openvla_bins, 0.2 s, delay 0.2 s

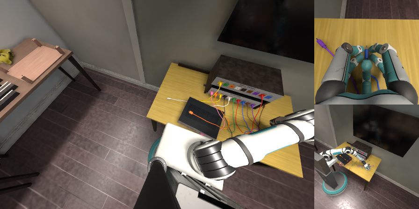R 974 254 822, 67 53 52, -73 56 38, 24, tips 0 -23 147, 22 -7 147, 9 13 146, 12 -17 93, -15 -5 147. Base. Camera 1638, 0 -42 -91

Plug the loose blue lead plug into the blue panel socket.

128 129 130 128 128 128 39 128 128 128 128 128 128 128 128 128 128 128 128 128 128 128 128 128 128
